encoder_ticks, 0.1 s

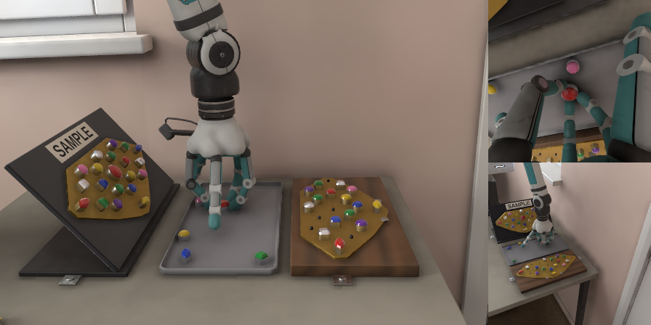R joints -28 58 103 1 19 10, 492 235 760, 0 0 -100, 95 31 0, 25, tips 0 -20 147, 109 -35 133, 12 16 147, -12 17 147, -110 -36 132. Torso joints 758. Base. Camera 598 -587 1100, -8 95 -31, 100 6 -5
1725,2705,3220,2057,2267,2156,25,0,-20,147,109,-35,133,12,16,147,-12,17,147,-110,-36,132,758,0,0,2048

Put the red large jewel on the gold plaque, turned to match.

1726,2696,3224,2058,2271,2155,8,0,-12,143,107,-35,134,8,11,144,-8,11,144,-107,-35,134,758,0,0,2048
